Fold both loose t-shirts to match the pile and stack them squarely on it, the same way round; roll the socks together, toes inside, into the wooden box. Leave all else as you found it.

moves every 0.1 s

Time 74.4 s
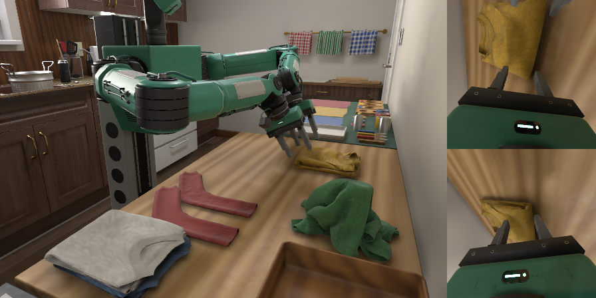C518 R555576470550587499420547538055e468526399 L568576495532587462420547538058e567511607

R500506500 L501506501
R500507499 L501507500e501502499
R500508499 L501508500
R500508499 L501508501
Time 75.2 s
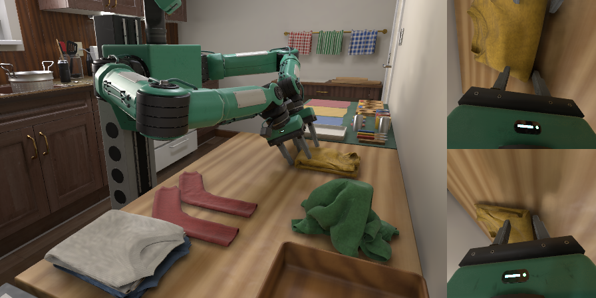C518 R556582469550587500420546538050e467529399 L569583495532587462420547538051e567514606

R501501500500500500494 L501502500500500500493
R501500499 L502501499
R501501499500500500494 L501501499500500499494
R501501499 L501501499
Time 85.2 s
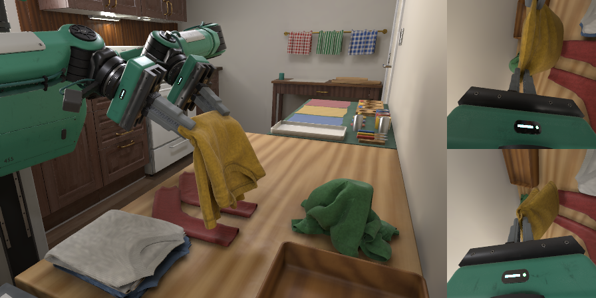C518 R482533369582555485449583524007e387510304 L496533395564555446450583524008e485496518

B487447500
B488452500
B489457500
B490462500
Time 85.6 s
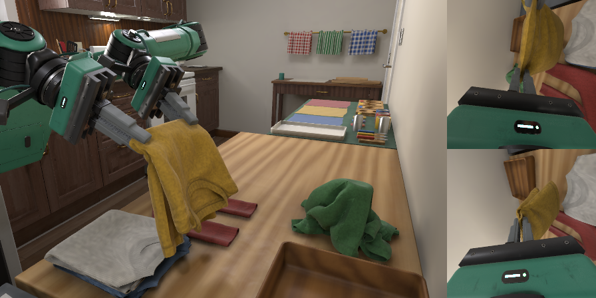C518 R469533353582555485449583524007e373510286 L482533379564555446450583524008e471496501

B492468500
B494475500
B495481500
B497487500
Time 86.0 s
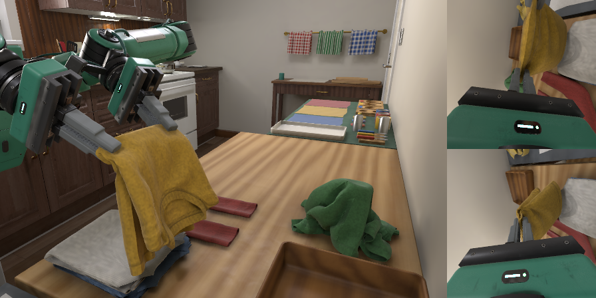C518 R462533344582555485449583524007e365510277 L475533370564555447450583524008e463496491

B499494500
hold
hold
hold
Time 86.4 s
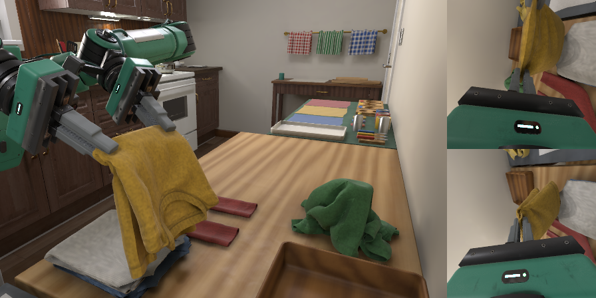C518 R462533344582555484449583524007e364510276 L475533370564555446450583524008e462496490

hold
hold
hold
hold
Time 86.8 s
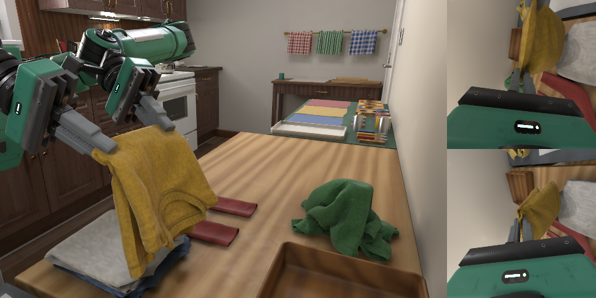C518 R462533344582555484449583524007e364510276 L475533370564555446450583524008e462496490

hold
hold
hold
hold
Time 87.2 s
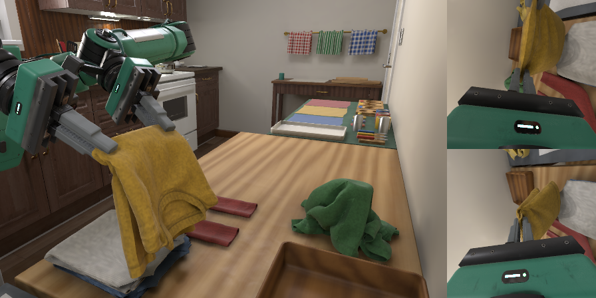C518 R462533344582555484449583524007e364510276 L475533370564555446450583524008e462496490

hold
hold
hold
hold
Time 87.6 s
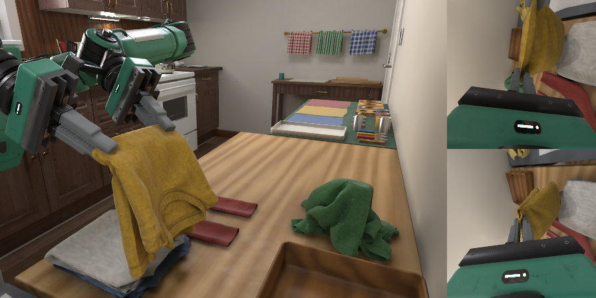C518 R462533344582555484449583524007e364510276 L475533370564555446450583524008e462496490

hold
R499502500 L499502500
R499504500 L499504500
R499506500 L499506500
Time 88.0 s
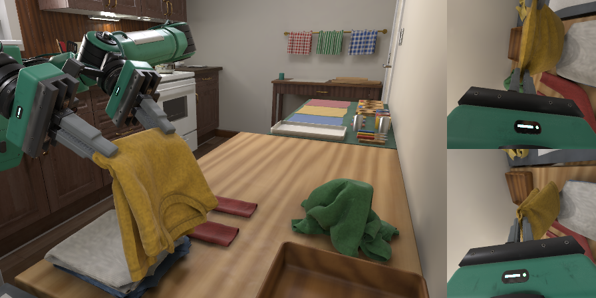C518 R462534344582555485449583524007e364511275 L475534370564555446450583524008e462496490

R499507500 L499507500
R499508500 L499507500
R499509500 L499508501
R498509500 L498509501
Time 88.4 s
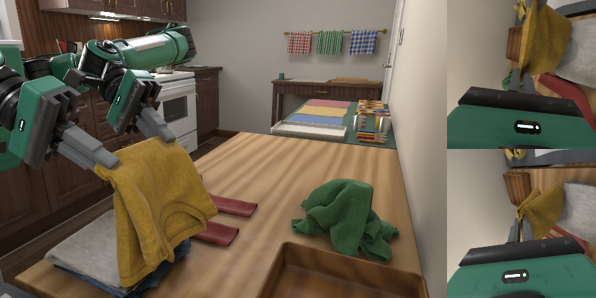C518 R462538344582555485449583524007e364513275 L475538370564555446450583524008e463498489

R497509501500501500500 L497509501
R494509503 L494509502
R490509504500500500500 L490510504500499501500
R487509505500500501500 L487510506
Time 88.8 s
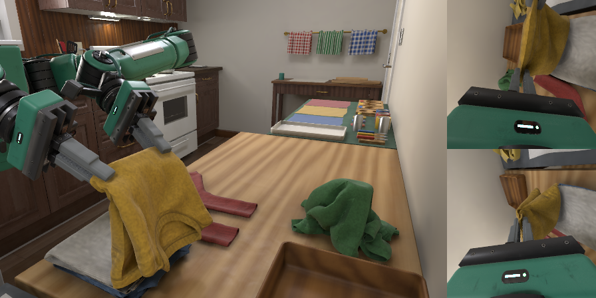C518 R459543345582555484449582524007e364515275 L472543371564555447449582524008e464501489

R485510507 L485509506500500501500
R486511507500500501500 L486510506
R488512506501500501500 L487511506501500501500e501502499
R489512505501500501500 L489512505501500502500
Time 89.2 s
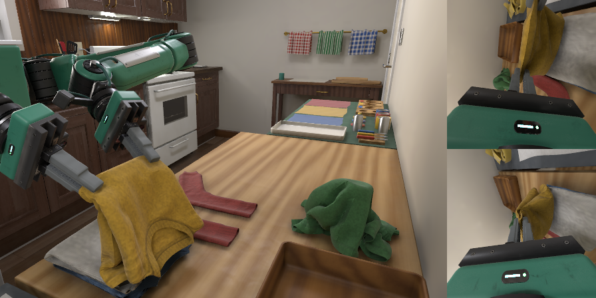C518 R453548347581557485447581525007e363518274 L466548373563557447447581525008e464503489

R489512504500500501500 L489512504501500502500
R490512504500500502500 L490513504
R491511505 L490512504501500501500
R491511504501500501500e499504499 L491511504
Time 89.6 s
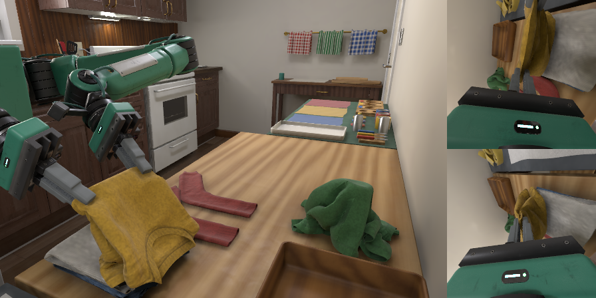C518 R449554349579559485446580526007e363521274 L462554375562559448446580526008e465505488

R492511504501500501500 L492510504500500501500
R493509503 L493509503500500501500
R494508503500500501500 L494508503501500501500
L496505502
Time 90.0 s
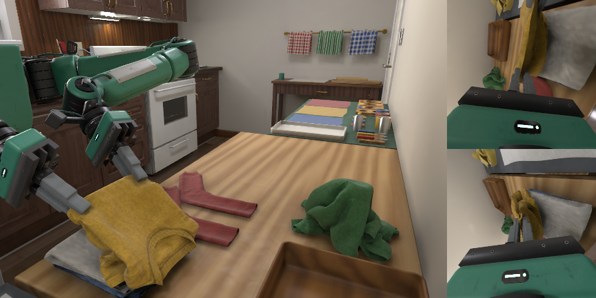C518 R447558350579560486444579526007e363522274 L460558376561560448445579526008e465507488

hold
hold
hold
hold
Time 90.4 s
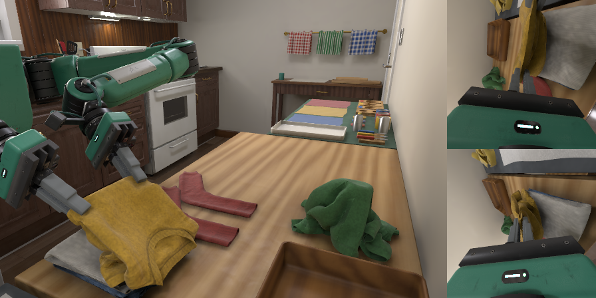C518 R447558350578560486444579526007e363523274 L460558376561560448444579527008e465508488

hold
hold
hold
hold
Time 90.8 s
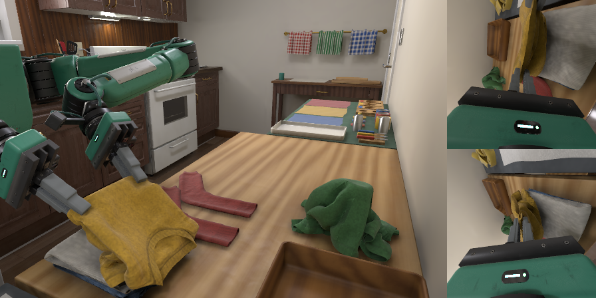C518 R447558350578560486444579526007e363522274 L460558376561560448444579527008e465508488

hold
hold
hold
hold
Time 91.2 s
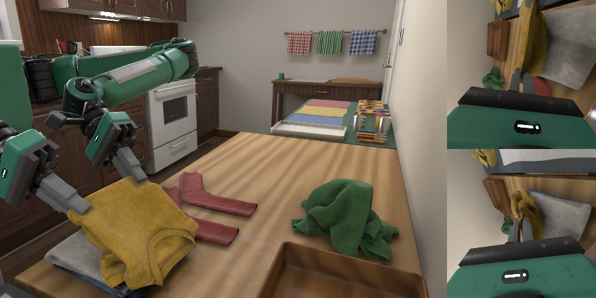C518 R447558350578560486444579526007e363522274 L460558376561560448444579527008e465508488

hold
hold
hold
hold
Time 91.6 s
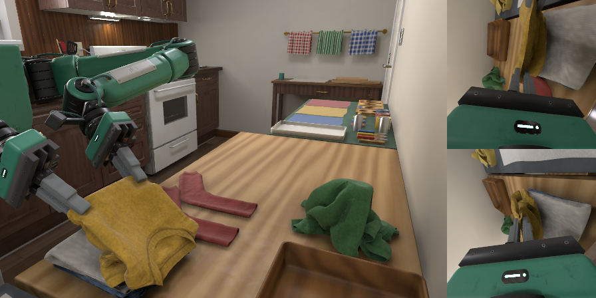C518 R447558350578560486444579526007e363522274 L460558376561560448444579527008e465508488

hold
hold
hold
hold
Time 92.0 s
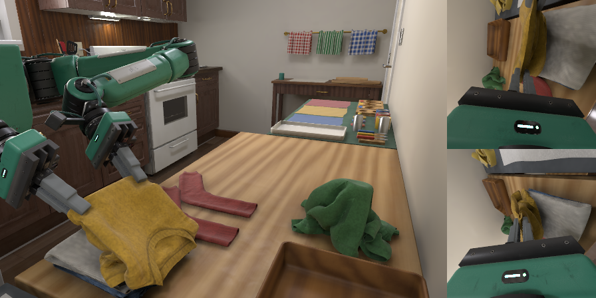C518 R447558350578560486444579526007e363522274 L460558376561560448444579527008e465508488

hold
hold
hold
hold
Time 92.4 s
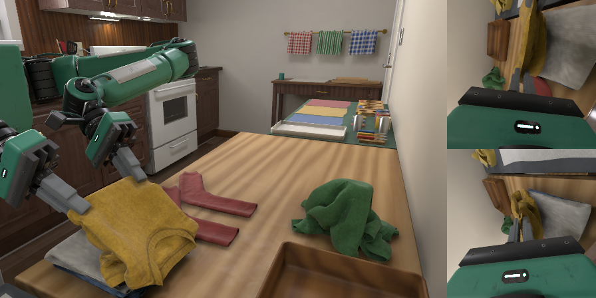C518 R447558350578560486444579526007e363522274 L460558376561560448444579527008e465508488

hold
hold
hold
hold
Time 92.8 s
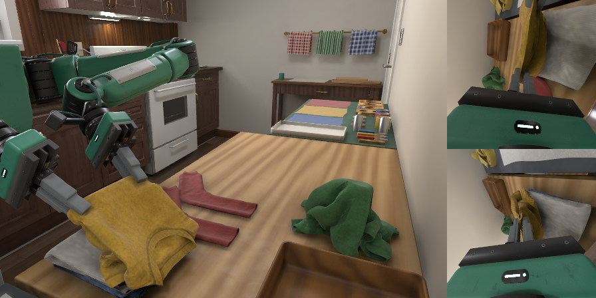C518 R447558350578560486444579526007e363522274 L460558376561560448444579527008e465508488

hold
hold
hold
hold
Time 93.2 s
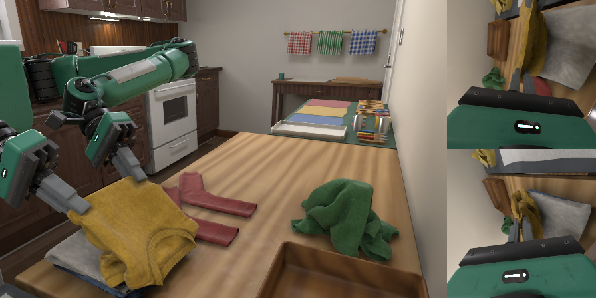C518 R447558350578560486444579526007e363522274 L460558376561560448444579527008e465508488

hold
hold
hold
hold
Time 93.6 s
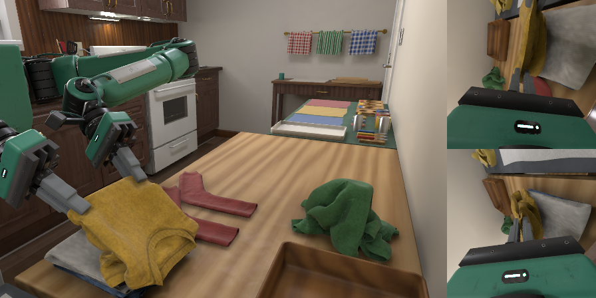C518 R447558350578560486444579526007e363522274 L460558376561560448444579527008e465508488

hold
hold
hold
hold
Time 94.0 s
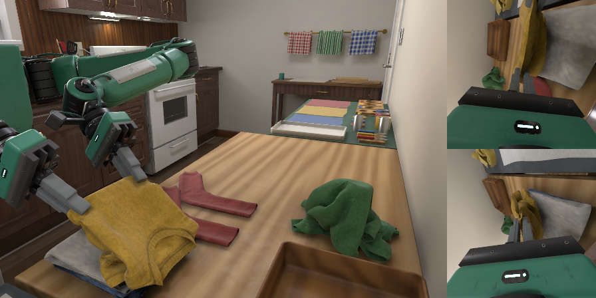C518 R447558350578560486444579526007e363522274 L460558376561560448444579527008e465508488

hold
hold
hold
hold
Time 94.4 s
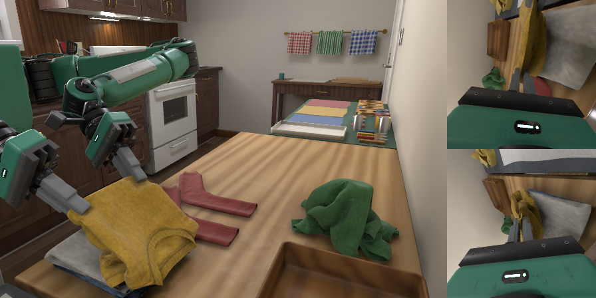C518 R447558350578560486444579526007e363522274 L460558376561560448444579527008e465508488

hold
hold
hold
hold
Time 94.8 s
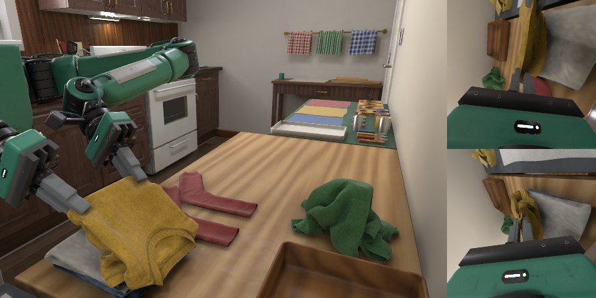C518 R447558350578560486444579526007e363522274 L460558376561560448444579527008e465508488

hold
hold
hold
hold
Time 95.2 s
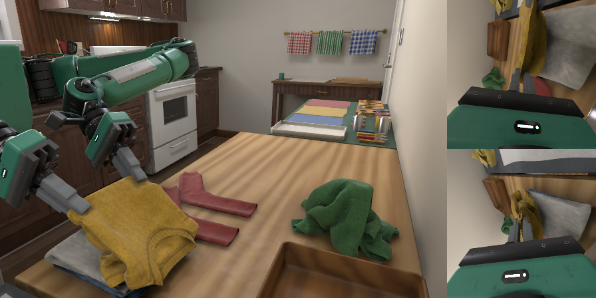C518 R447558350578560486444579526007e363522274 L460558376561560448444579527008e465508488

hold
hold
hold
hold
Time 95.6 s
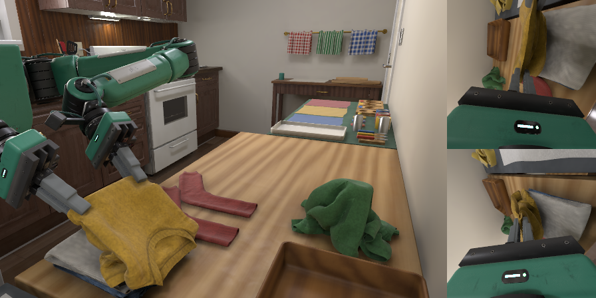C518 R447558350578560486444579526007e363522274 L460558376561560448444579527008e465508488

hold
hold
hold
hold
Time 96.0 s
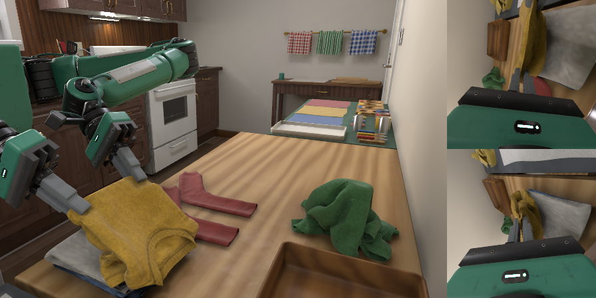C518 R447558350578560486444579526007e363522274 L460558376561560448444579527008e465508488

hold
hold
hold
R496503502 L496502501
